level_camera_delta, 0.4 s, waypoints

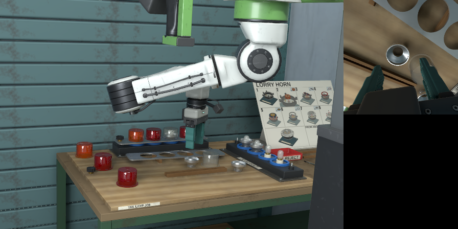R 97 415 1592, 0 100 1, 46 -1 89, 64. Base. Camera 511, 1 20 98, 100 -5 0

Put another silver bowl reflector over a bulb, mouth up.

R493517497500497500500 B500500500
